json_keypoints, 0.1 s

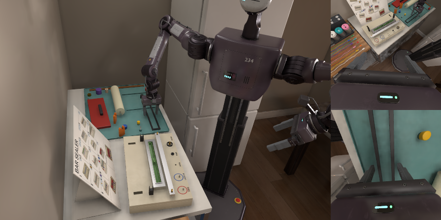R 98 -463 905, -2 -3 -100, 69 -72 1, 66. L 468 217 1288, -2 -67 -74, -100 3 0, 110. Base. Camera 1234 160 1830, -75 -34 -57, -46 89 6
{"right": {"points": [99.7, -460.2, 1024.7, 67.7, -432.1, 904.5, 127.4, -494.5, 905.0]}, "left": {"points": [470.2, 298.2, 1377.0, 402.8, 219.4, 1288.3, 532.7, 215.4, 1288.3]}, "base": [0.0, 0.0, 0.000]}

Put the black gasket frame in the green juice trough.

{"right": {"points": [100.7, -460.5, 1024.3, 75.8, -439.9, 904.2, 121.0, -487.2, 904.5]}, "left": {"points": [470.6, 298.0, 1377.0, 403.2, 219.3, 1288.3, 533.1, 215.3, 1288.3]}, "base": [0.0, 0.1, 0.000]}
